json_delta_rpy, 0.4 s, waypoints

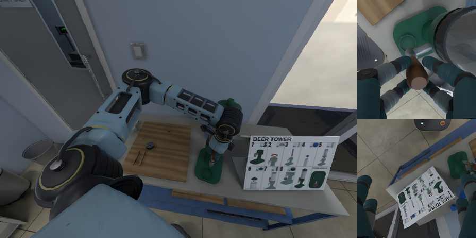R 364 -192 613, 0 0 -100, 0 100 0, 112, tips 19 -66 131, 19 66 131, -19 66 131, -19 -66 131. L 441 123 244, 14 5 -99, 99 -5 14, 13, tips 19 15 131, 19 -14 131, -19 -14 131, -19 14 131. Base. Head 41 42. Camera 116 55 708, 55 49 -68, 66 -75 0

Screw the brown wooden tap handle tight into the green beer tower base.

{"right": {"position": {"x": 0.1, "y": 0.3, "z": 0.0}}, "left": {"position": {"x": 0.1, "y": -0.6, "z": -0.4}, "rotation": {"roll": -8.5, "pitch": 1.4, "yaw": 58.4}, "grip": 0.08, "thumb": {"thumb_x": 0.1, "thumb_y": -3.7, "thumb_z": 0.4}, "index": {"index_x": 0.0, "index_y": 1.8, "index_z": 0.4}, "middle": {"middle_x": 0.0, "middle_y": 1.8, "middle_z": 0.2}, "ring": {"ring_x": 0.0, "ring_y": -2.6, "ring_z": 0.2}}, "base": {"forward": -0.1, "left": 0.1, "turn_left": 0.0}, "head": {"pan": -0.1, "tilt": 0.0}}
